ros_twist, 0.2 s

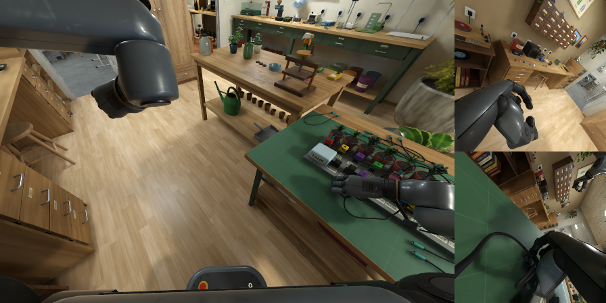R 408 -424 6, 55 7 -83, 14 97 17, 0, tips 17 36 107, 25 58 109, 6 44 69, -13 40 61. L 507 242 344, 90 19 -40, 31 -91 27, 5, tips 17 -31 108, 25 -61 109, 6 -44 75, -13 -40 66. Base. Head -1 47. Camera 129 -2 527, 68 -2 -74, -3 -100 0

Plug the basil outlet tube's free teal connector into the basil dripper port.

right_twist: {linear: {x: -0.005, y: -0.001, z: 0.120}, angular: {x: -0.04, y: 0.00, z: 0.04}}
right_gripper: {position: 0.000}
right_thumb: {thumb_x: 0.000, thumb_y: 0.000, thumb_z: 0.000}
right_index: {index_x: 0.000, index_y: 0.000, index_z: 0.000}
right_middle: {middle_x: 0.000, middle_y: 0.000, middle_z: -0.009}
right_ring: {ring_x: 0.000, ring_y: 0.000, ring_z: -0.009}
left_twist: {linear: {x: 0.000, y: 0.000, z: 0.000}, angular: {x: 0.00, y: 0.00, z: 0.00}}
left_gripper: {position: 0.004}
left_thumb: {thumb_x: 0.000, thumb_y: 0.000, thumb_z: 0.000}
left_index: {index_x: 0.000, index_y: 0.000, index_z: 0.000}
left_middle: {middle_x: 0.000, middle_y: 0.000, middle_z: 0.000}
left_ring: {ring_x: 0.000, ring_y: 0.000, ring_z: 0.000}
cmd_vel: {linear: {x: 0.000, y: 0.000}, angular: {z: 0.00}}
head: {pan: 0.00, tilt: 0.00}
